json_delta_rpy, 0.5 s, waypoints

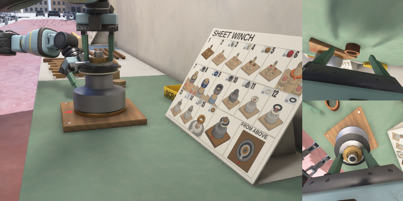R 582 -18 982, 0 0 -100, 94 -33 0, 60. L 579 205 846, 35 -61 -71, 86 50 -1, 105. Base. Camera 459 -929 1110, 29 92 -27, 96 -29 1

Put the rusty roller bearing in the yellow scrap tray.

{"right": {"position": {"x": -0.1, "y": 0.1, "z": 3.4}, "rotation": {"roll": 0.0, "pitch": 0.0, "yaw": -0.5}, "grip": 0.69}, "left": {"position": {"x": 1.0, "y": -1.9, "z": -1.5}, "grip": 0.69}, "base": {"forward": 0.0, "left": -0.1, "turn_left": 0.0}}
